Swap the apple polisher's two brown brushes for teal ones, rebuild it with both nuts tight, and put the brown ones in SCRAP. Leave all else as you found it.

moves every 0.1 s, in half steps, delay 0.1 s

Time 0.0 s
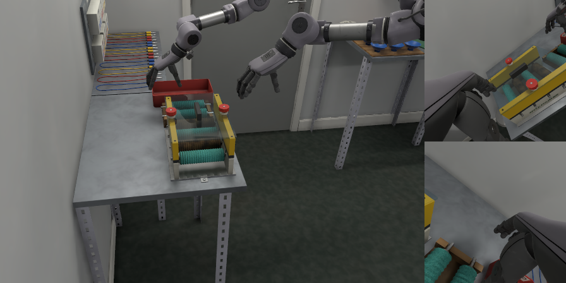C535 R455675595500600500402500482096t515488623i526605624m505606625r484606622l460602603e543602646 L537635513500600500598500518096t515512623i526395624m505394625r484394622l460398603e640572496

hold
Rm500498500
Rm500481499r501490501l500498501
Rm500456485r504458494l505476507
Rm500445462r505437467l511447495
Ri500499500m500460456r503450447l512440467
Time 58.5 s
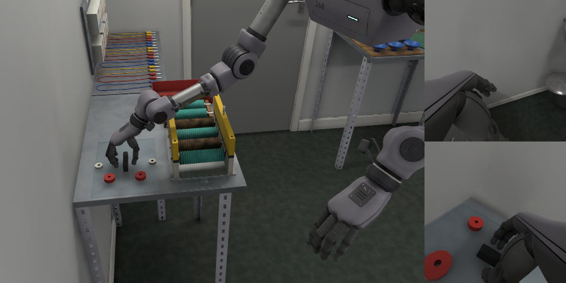C535 R430702504504598482402500478044t515517624i523576625m505576625r487576621l466577609e523623539 L567647384500600500588500548096t515512623i526395624m505394625r484394622l460398603e670584399

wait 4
R500498500
R500486500
R500468500
R502444501
R507426504
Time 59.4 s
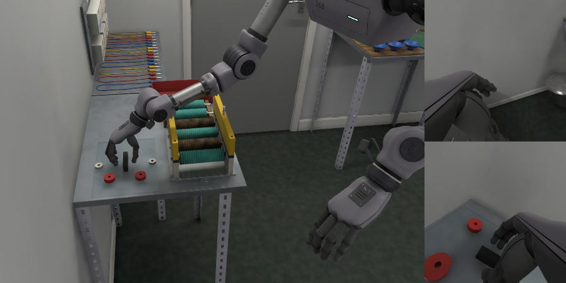C535 R430697504504598482402500478044t515517624i523577625m505576625r487576621l466577609e526625541 L567647384500600500588500548096t515512623i526395624m505394625r484394622l460398603e670584399

R517414510502502501500
R526406514506504500500
R536404517508504500500
R541404520508504500500
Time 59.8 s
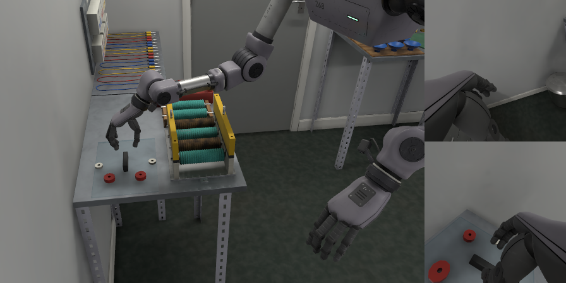C535 R434679507503599485402499480044t515517624i523577625m505576625r487576621l466577609e534629545 L567648384500600500588500548096t515512623i526395624m505394625r484394622l460398603e670584399

R548414525508502500500
R558420530508502500500
R568436538509502502500
R580452545511502501500
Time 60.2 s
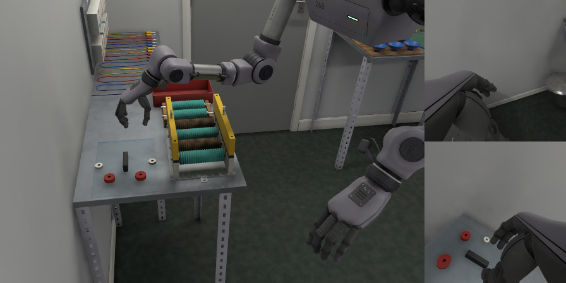C535 R444662512501599490402499482044t515517624i523577625m505576625r487576621l466577609e544632549 L567647384500600500588500548096t515512623i526395624m505394625r484394622l460398603e670584399

R587474549510500499500
R587492549510500499500
R576514544510500499500
R561530534508500500500
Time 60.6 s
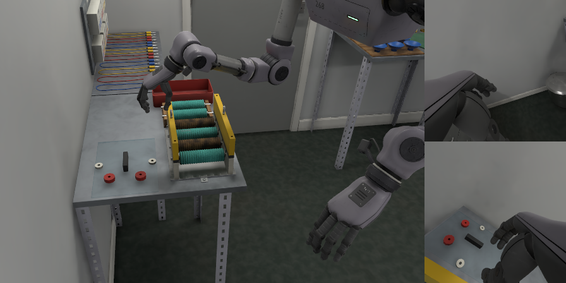C535 R461657522500600497401499483044t515517624i523577625m505576625r487576621l466577609e560635554 L567648384500600500588500548096t515512623i526395624m505394625r484394622l460398603e670584399

R536536519
R514532507
R501520502
R500508500
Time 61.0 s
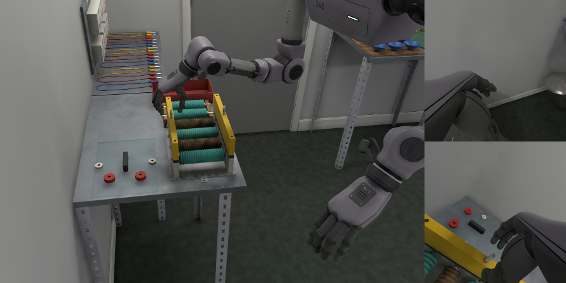C535 R468663526500600499402500483044t515517624i523577625m505576625r487576621l466577609e566635557 L567647384500600500588500548096t515512623i526395624m505394625r484394622l460398603e670584399

hold
hold
R500514500t500502500i500499500m500498500r500499500l500499500
R500528500t500505500i500495500m500495500r500496500l501496500
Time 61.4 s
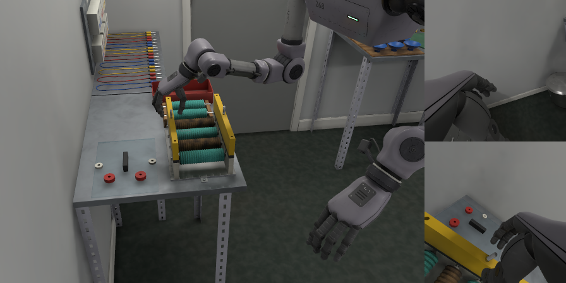C535 R468664526500600499402500483044t515517624i523577625m505576625r487576621l466577609e566635557 L567647384500600500588500548096t515512623i526395624m505394625r484394622l460398603e670584399

R500546500m500495500
R500552500t500504500i500495500m500495500r500496500l501496500
R500546500t500503500i500495500m500495500r500496500l501496500
R500532500t500503500i500496500m500495500r500496500l501496500
